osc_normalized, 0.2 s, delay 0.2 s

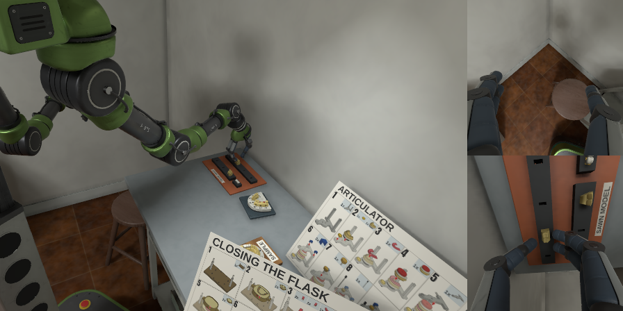R 742 -274 62, 0 0 -100, -86 50 0, 24, tips 0 -21 146, 12 20 147, -12 20 147. L 610 416 53, 57 20 -80, 21 -97 -9, 126, tips 0 75 145, 12 -74 147, -12 -74 147. Base. Camera -331 -768 849, 75 36 -56, 48 -87 9

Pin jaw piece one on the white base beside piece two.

[-0.001, 0.000, -0.030, 0.000, 0.000, 0.000, 0.60, 0.000, 0.000, 0.000, 0.000, 0.000, 0.000, 0.000, 0.000, 0.000, 0.000, 0.000, 0.000, 0.000, 0.000, 0.000, -1.00, 0.000, 0.000, 0.000, 0.000, 0.000, 0.000, 0.000, 0.000, 0.000, 0.000, 0.000, 0.000]
